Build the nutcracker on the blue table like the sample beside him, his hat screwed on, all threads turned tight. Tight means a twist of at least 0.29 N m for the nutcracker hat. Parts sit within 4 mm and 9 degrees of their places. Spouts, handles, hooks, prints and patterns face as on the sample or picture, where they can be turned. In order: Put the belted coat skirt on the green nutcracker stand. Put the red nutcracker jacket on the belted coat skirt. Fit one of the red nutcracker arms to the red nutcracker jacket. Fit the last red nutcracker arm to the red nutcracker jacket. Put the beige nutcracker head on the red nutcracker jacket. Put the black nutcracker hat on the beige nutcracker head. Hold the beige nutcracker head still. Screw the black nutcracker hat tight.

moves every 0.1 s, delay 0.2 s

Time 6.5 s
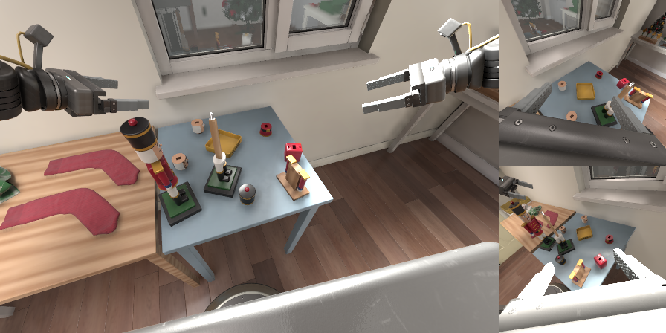C551 R574568357423553535544504589110e654559284 L432566358549548573580508441110e359566275

hold
B505500500
B518500500
B532500500
B538500500
B531500500
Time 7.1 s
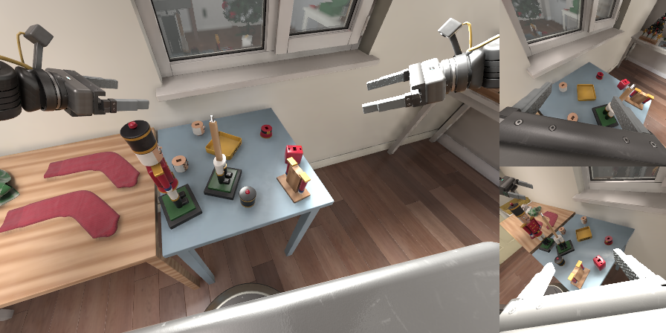C551 R574568358423553536545504589110e654559284 L432566358549547573580509441110e359566275

B516500500
hold
hold
hold
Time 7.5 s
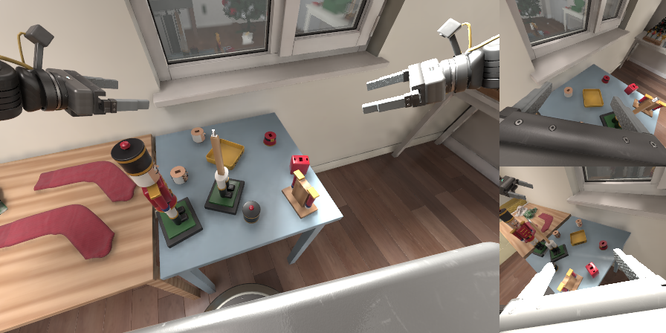C552 R574569357423554535544505589110e655559281 L433567357549548573580508441110e360566272

hold
hold
hold
hold
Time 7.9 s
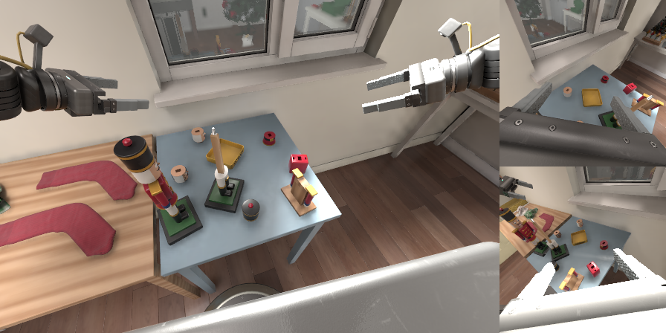C551 R574569357423554535544505589110e655559283 L433567357549548573580508441110e359566274

hold
hold
hold
R495506505500500500466
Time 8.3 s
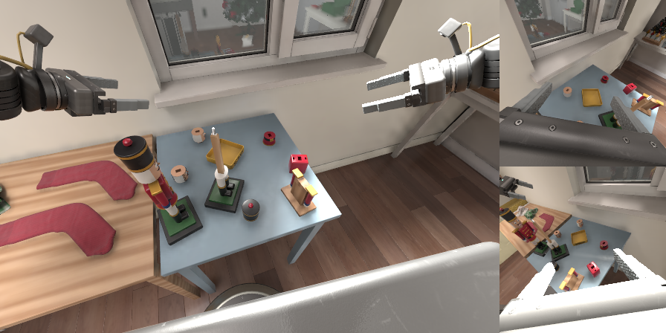C551 R574568357423553536544504589110e654559284 L432566358549548573580508441110e359566275

R489512509
R482521517
R476529523
R471534527
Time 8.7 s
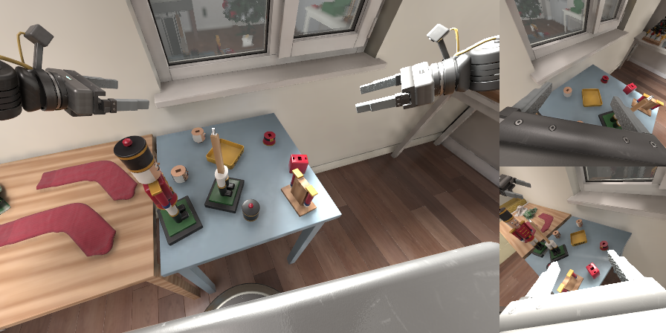C551 R570573362423553536544504589076e652564290 L432566358549548573580508441110e359566275

R470535527500501500500
R470535528500505499500
R472536529500510497500
R473536530499514496500
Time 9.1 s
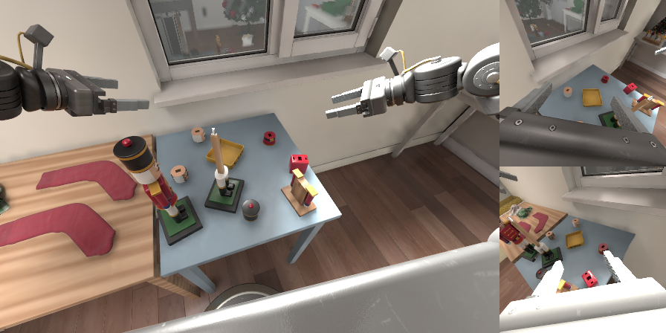C551 R559586371424554536545505589076e645574299 L432566358549548573580508441110e359566275

R473537530498517496500
R473537530498518496500
R473537529499518496500
R475537529499517496500
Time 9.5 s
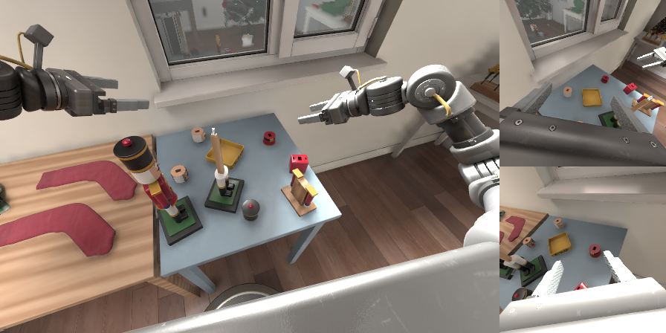C551 R546604386437559551565504576076e630587312 L432566358549548573580508441110e359566275

R475537528498517496500
R475538528497518497500
R476539528497518497500
R478539525497517497500
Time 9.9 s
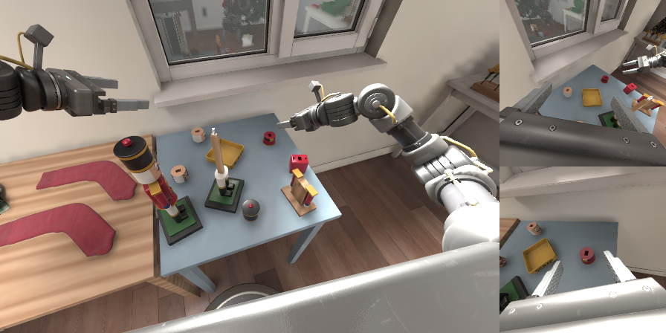C551 R536617396452563561579502561076e618594318 L432566358549548573580508441110e359566275

R481537522498516497500
R487531516498513498500
R494523509499509499500
R498512504500505499500
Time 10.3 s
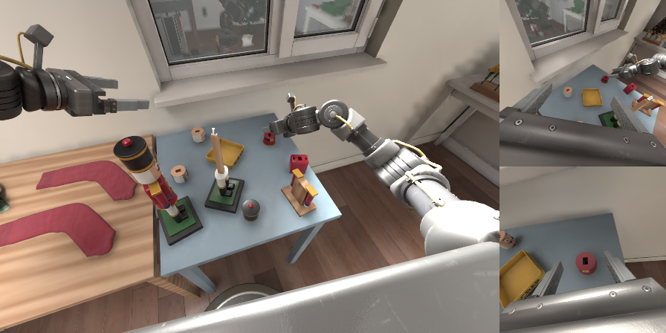C551 R527634406469568567591501541076e601602324 L433566358549548573580508441110e359566275

hold
hold
hold
hold
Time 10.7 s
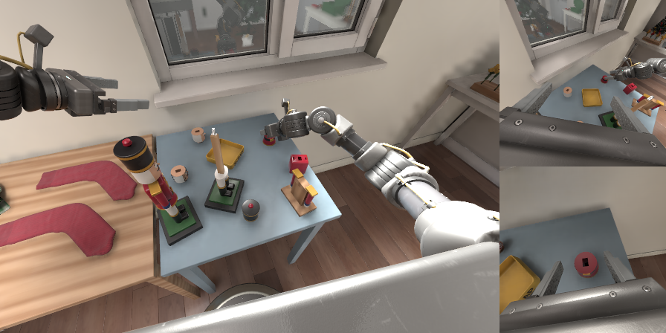C551 R526638408474568568593500536076e597604324 L432566358549548573580508441110e359566275

R500506503500500500494
R499512505
R497519508
R497522510
R497520508
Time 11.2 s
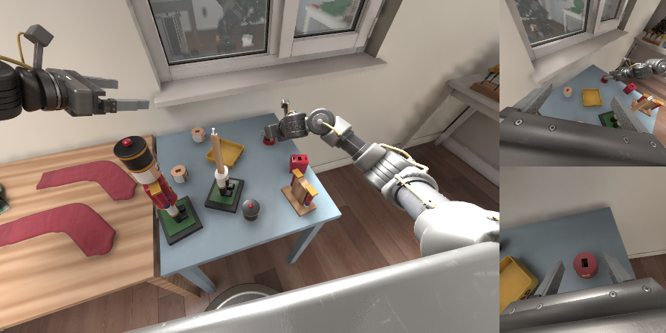C551 R526640409474568568593500536070e596605324 L432566358549548573580508441110e359566275

R498515506
R499508503
R500503501
hold
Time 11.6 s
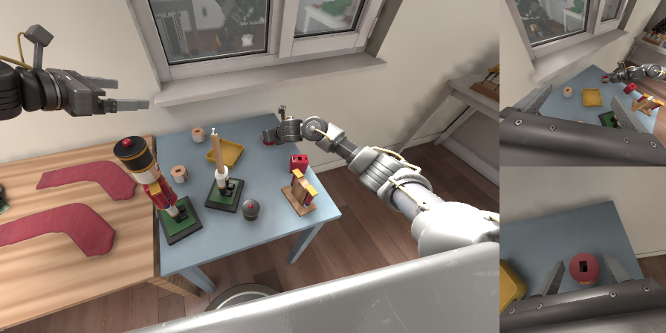C551 R524649413474568568593500536070e593606324 L432566358549548573580508441110e359566275

R500500500500500500460
R500500500500500500460
R500500500500500500460
R500499500500500500460
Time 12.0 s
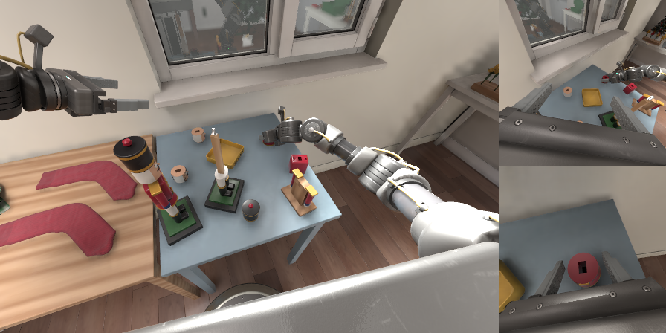C551 R524649413474568568593500536067e593607324 L432566358549548573580508441110e359566275

R500499500500500500460
R500499500500500500490
R500500499500500500490
R500500499500500500490
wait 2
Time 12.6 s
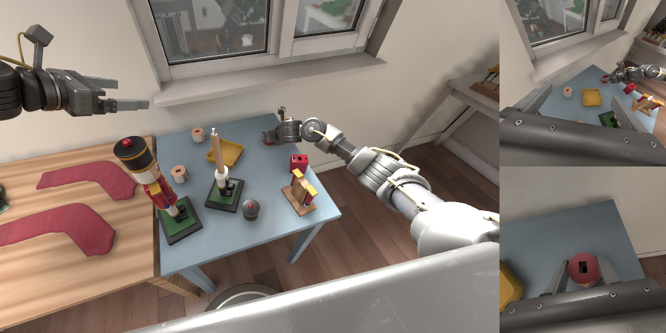C551 R524649413474568568593500536048e593607324 L432566358549548573580508441110e359566275

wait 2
R500490500
R499479499500498501500
R497465497500493501500
R494455493500489500500e504483509
R491449488500487500500
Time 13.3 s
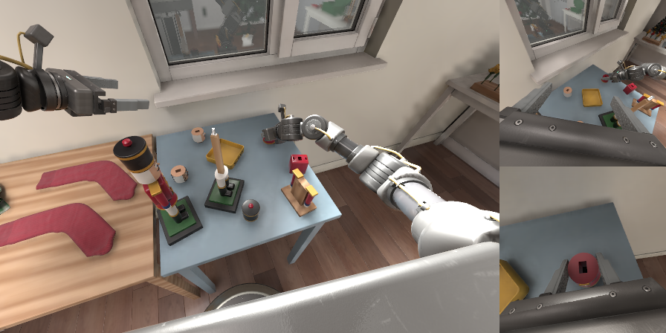C551 R524645413473568568593500537048e594605325 L432566358549548573580508441110e359566275

R488447484500486500500
R486448480499486500500
R485450478499486500500
R483451476500486500500e500468514
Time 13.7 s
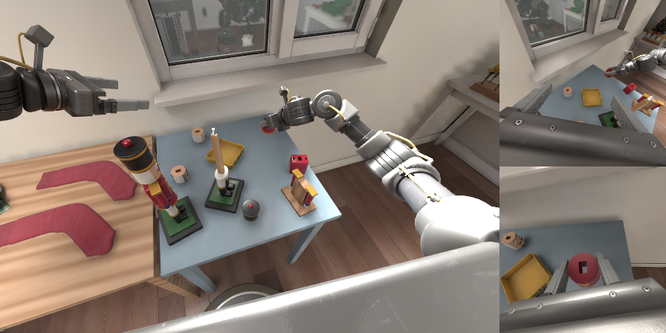C551 R521625408461568563585500552048e596597329 L432567358549548573580508441110e359566275

R482452473500485500500e505459514
R481454470499485500500e508451513
R480455469499486500500e507448511
R479457467500486500500e505450508
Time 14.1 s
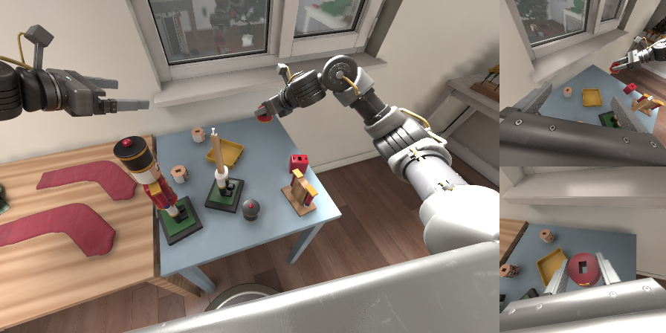C551 R514605398450568554573500568048e597584334 L432567358549548573580508441110e359566275

R478460465500485500500e505451505
R476462462499485500500e500453504
R475464460499486500500e496457503 Le500499500
R474468458500486500500e491467503
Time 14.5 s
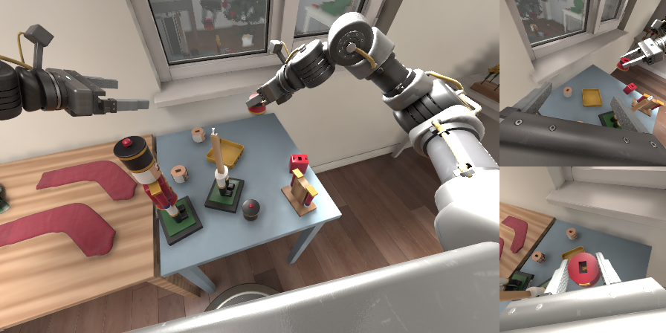C551 R505587385440568542558500582048e600563338 L433566358549548573580508441110e359566275

R473473456500485500500e487475503
R471477454500485500500e486476503
R471483453499486500500e484478503
R471490453499486500500e482485504
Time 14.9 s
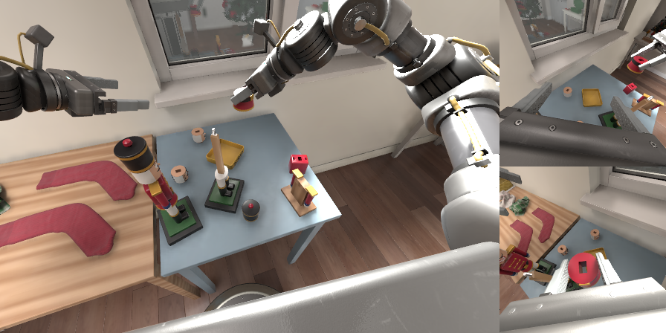C551 R493572365432568528537500593048e595545340 L432566358549548573580508441110e359565275

R473498455500487500500e480495505
R478502465500490500500e483501505
R485503477500493501500e488503503
R493502488e495501501
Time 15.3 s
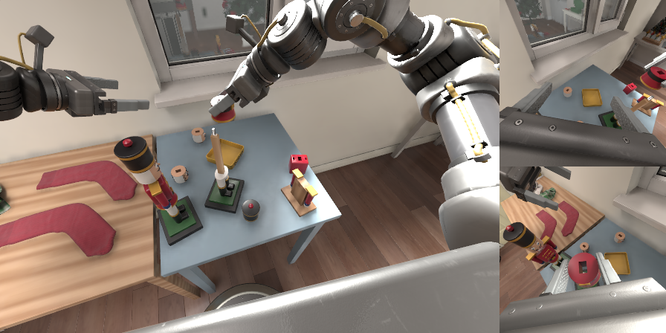C551 R482569348429568515521500598048e589542341 L433567358549548573580508441110e359566275

R499501496500498500500
hold
hold
R499506500
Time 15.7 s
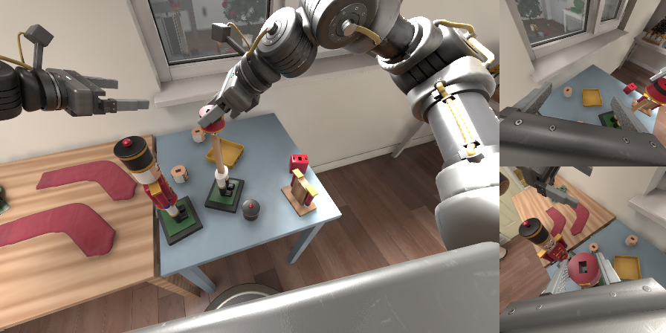C551 R478570341427568510514500599048e586542342 L432566358549548573580508441110e359566275

R499513500
R499515500
R500514500
R500514500
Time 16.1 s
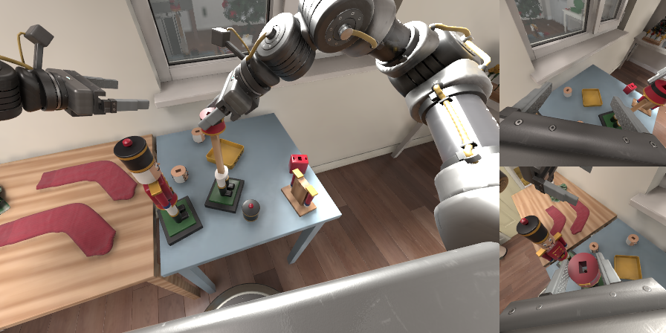C551 R478573341428568510514500599048e586544342 L433567358549548573580508441110e359566275

R500515500
R500520500
R500529501
R501537501
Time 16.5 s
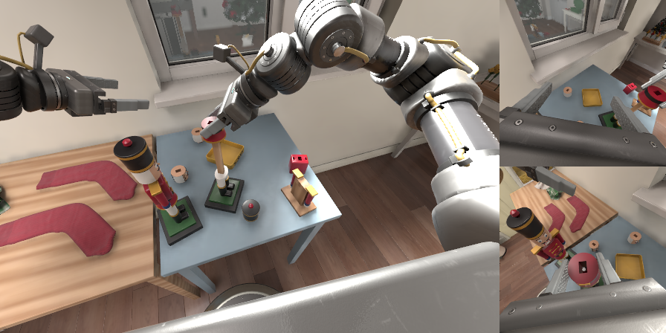C551 R478579341428568510514500599048e586549342 L432566358549548573580508441110e359566275

R501543501
R500546501
R500545501
R500542500
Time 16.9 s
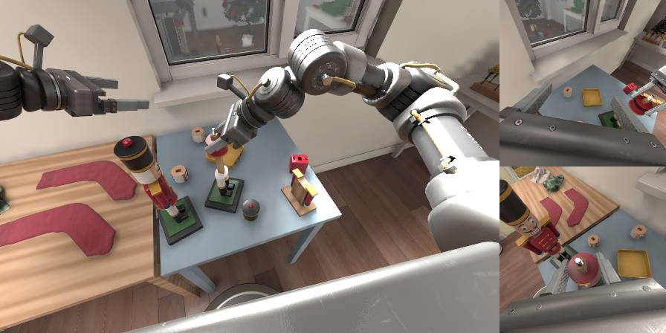C551 R478594341428568510514500599048e587560342 L432566358549548573580508441110e359566275

R500536500
R501527500
R501517500
R501508500
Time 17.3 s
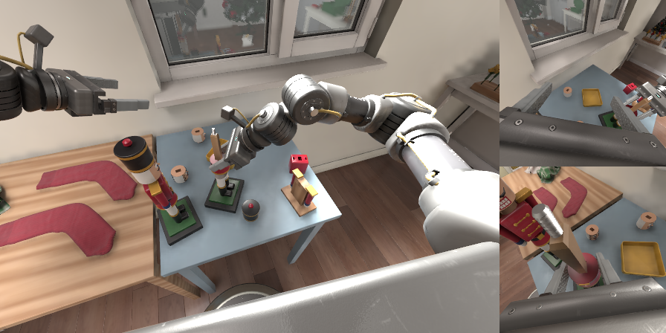C551 R478611341428568510514500599048e588574340 L432566358549548573580508441110e359566275

R500502500
hold
hold
R500501500499499500517
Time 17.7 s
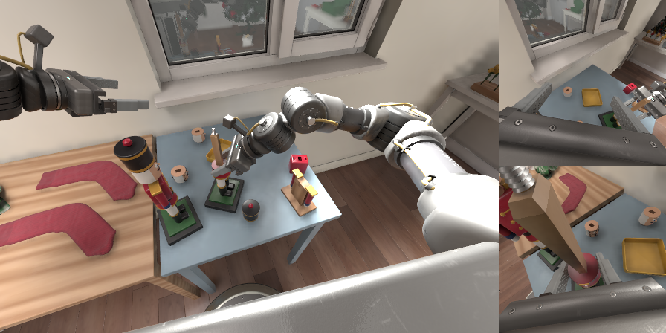C551 R478616341428568510514500599048e589578339 L432566358549548573580508441110e359566275

hold
hold
R500499500500500500500
R503496499
R509490498
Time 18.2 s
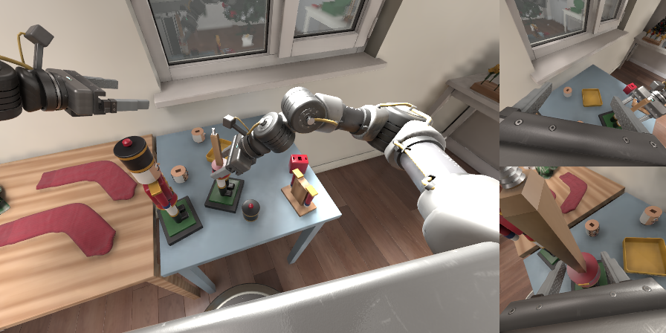C551 R478616341428568509513500599065e589578339 L432567358549548573580508441110e359566274

R520483498
R531477499500500498500
R541481503499499496500
R548490510499498494500
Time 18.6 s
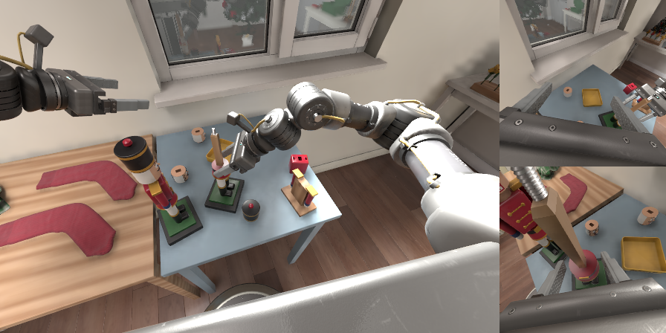C551 R484611341428568510513500599065e596573338 L433567358549548573580508441110e359566274

R551501517499498493500e537483486
R551509520499498492500
R550513522499498492500
R548516522499498493500
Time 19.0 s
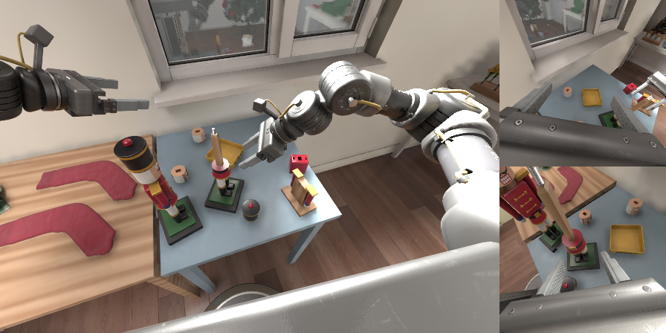C551 R501608345433574508511500599065e608567334 L432566358549548573580508441110e359566275

R547518523499498493500
R547520523500498492500
R546521524500498492500
R545522524500498492500
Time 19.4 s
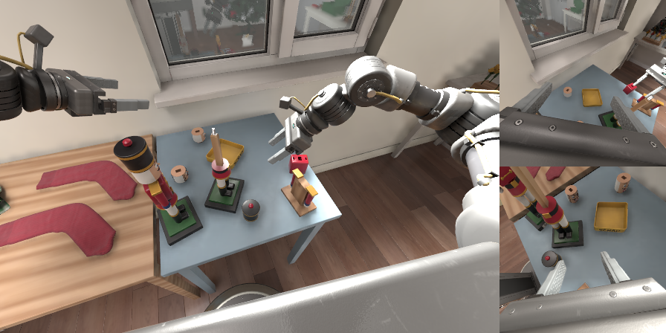C551 R522614354441580505508501600065e619565328 L432566358549548573580508441110e359566275

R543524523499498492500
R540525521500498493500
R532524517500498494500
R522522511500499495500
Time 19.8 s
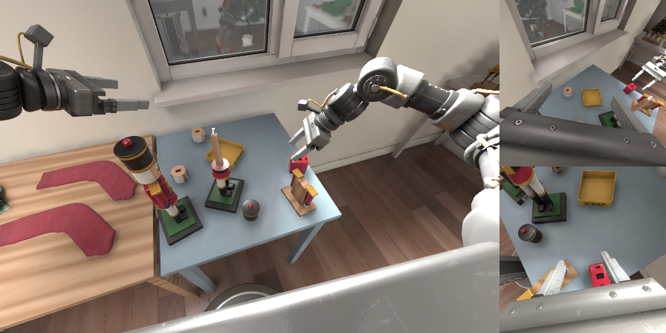C551 R541623364450586502505500600065e623564325 L432566358549548573580508441110e359566275

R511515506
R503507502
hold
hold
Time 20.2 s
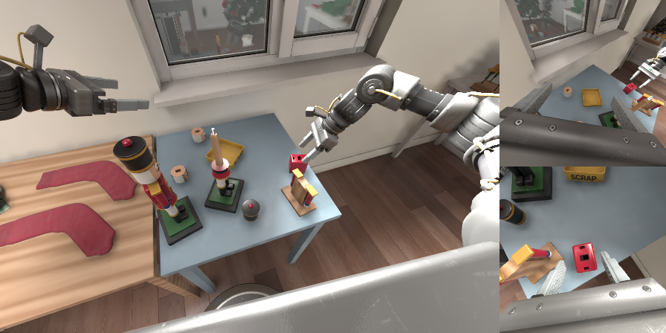C551 R551632369455590501503501600065e623566324 L432566358549548573580508441110e359566274

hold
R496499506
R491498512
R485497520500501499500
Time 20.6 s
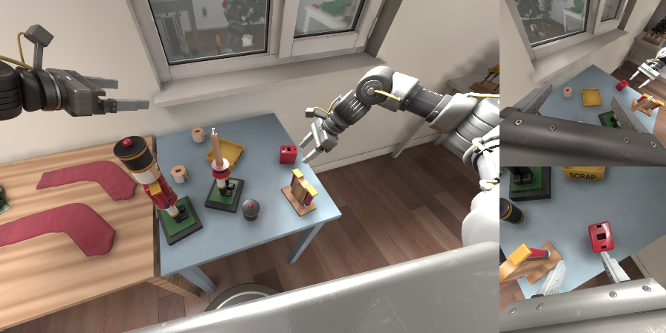C551 R551633369456590501503500600065e623566324 L432566358549548573580508441110e359566275

R482498524
R484500521
R489502515
R495502508
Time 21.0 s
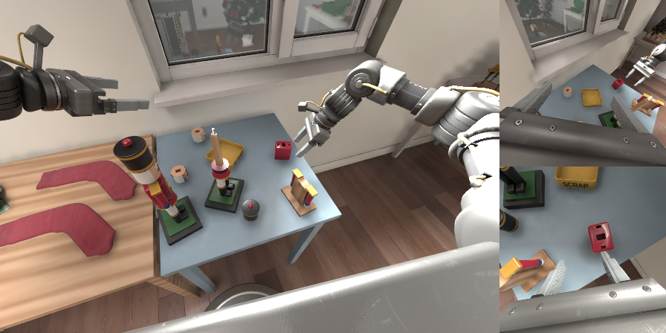C551 R546632377456590501504500600065e616565330 L432566358549548573580508441110e359566275

hold
R500500500
hold
R499499501
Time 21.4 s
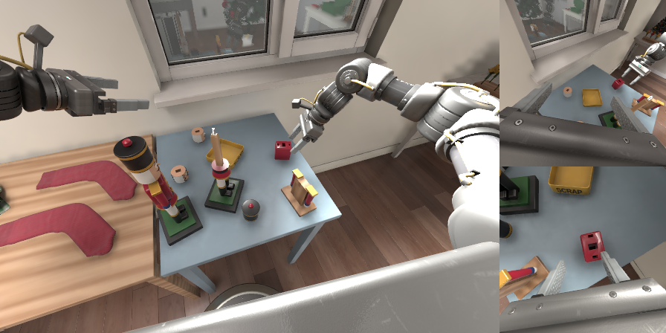C551 R543633381456590502504500600065e611565333 L432566358549548573580508441110e359566275

R495499506
R491499512
R489500515
R490501514
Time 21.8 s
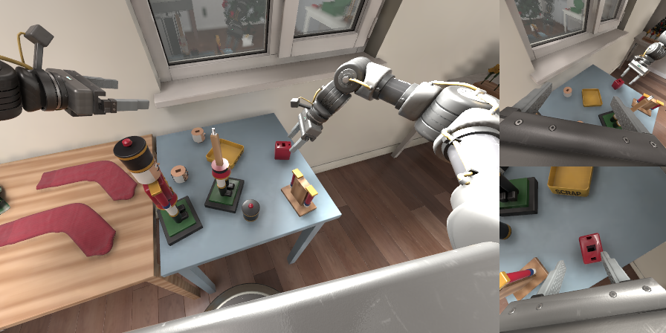C551 R541632384456590502504500600065e608565334 L432566358549548573580508441110e359566275

R494500508
hold
R500500500
R500500500
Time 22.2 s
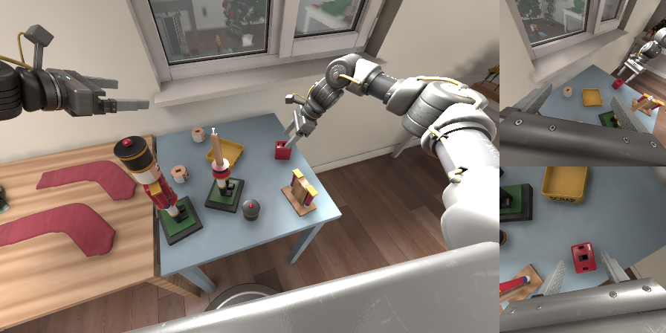C551 R538633387456590501504500600065e603564336 L433567358549548573580508441110e359566274

R499501500500500500493
R498506500
R497514500
R495522500
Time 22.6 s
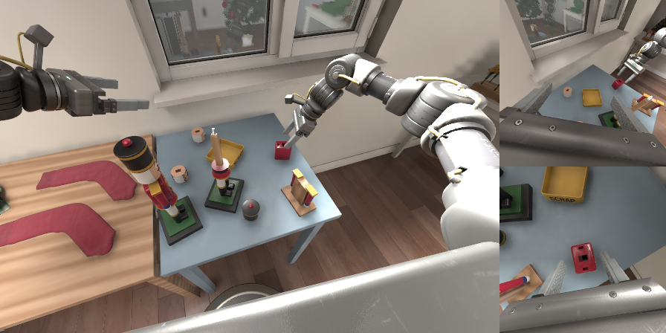C551 R538633387456590502504500600059e603565336 L432566358549548573580508441110e359566274

R494526500
R494523500
R495517500
R498509500
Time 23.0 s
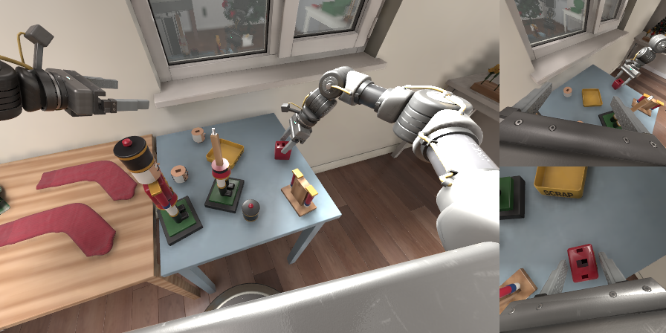C551 R536642387456590501504501600058e601569337 L432567358549548573580508441110e359566274

hold
hold
R500499500501500500460
R500500500501500500460
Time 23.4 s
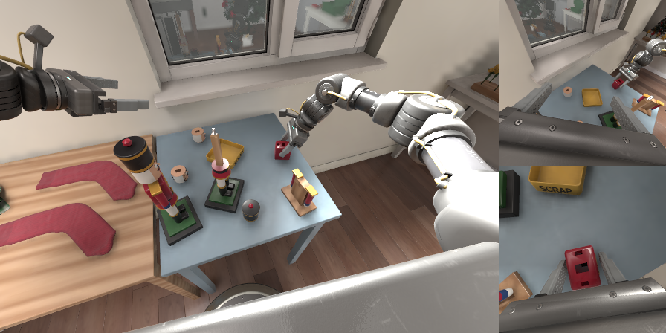C551 R535646387456590501504500600058e599572337 L432566358549548573580508441110e359566275

R500500500500500500460
R500500500500501500460
R500499500500500500490
R500499500500500500490
